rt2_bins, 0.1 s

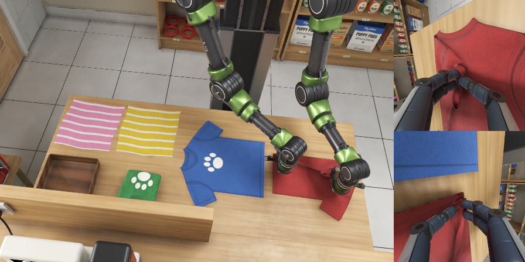R 325 182 25, -63 5 -77, -77 6 63, 10, tips 0 -14 145, 12 13 146, -12 14 146. L 398 403 26, -62 12 -77, 76 -15 -63, 0, tips 0 7 142, 12 -9 145, -12 -9 145. Base. Camera 1111 -173 1356, -56 -1 -83, -7 100 4

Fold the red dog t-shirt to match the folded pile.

0 128 128 128 128 128 128 213 128 128 128 128 129 128 128 129 128 128 128 128 128 128 128 216 128 130 128 128 127 128 128 127 128 128 128 128
